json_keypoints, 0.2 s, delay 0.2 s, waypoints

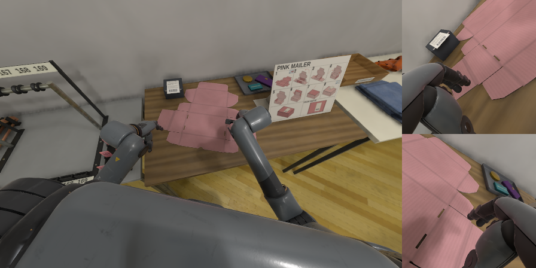R 528 -95 866, 0 0 -100, 100 0 0, 96, tips 17 -13 122, 29 106 123, 6 107 125, -18 107 121. L 383 289 865, 0 0 -100, -100 0 0, 96, tips 17 13 122, 29 -106 123, 6 -107 125, -18 -107 121. Base. Head 12 58. Camera 118 14 1408, 52 11 -85, 20 -98 0
{"right": {"points": [528.4, -94.7, 986.4, 470.4, -94.7, 866.4, 586.4, -94.7, 866.4], "thumb": [16.8, -12.7, 121.9], "index": [29.1, 106.0, 123.5], "middle": [5.6, 107.0, 124.6], "ring": [-18.0, 106.8, 121.1]}, "left": {"points": [382.6, 289.4, 985.0, 324.6, 289.4, 865.0, 440.6, 289.4, 865.0], "thumb": [16.8, 12.6, 122.0], "index": [29.1, -106.0, 123.5], "middle": [5.6, -106.9, 124.6], "ring": [-18.0, -107.0, 121.0]}, "base": [0.0, 0.0, 0.000], "head": [0.202, 1.012]}

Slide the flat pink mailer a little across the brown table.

{"right": {"points": [529.1, -94.6, 957.4, 471.0, -94.5, 837.4, 587.0, -94.6, 837.4]}, "left": {"points": [382.5, 288.8, 955.6, 324.5, 288.8, 835.6, 440.5, 288.8, 835.6]}, "base": [-0.2, 0.0, 0.000]}
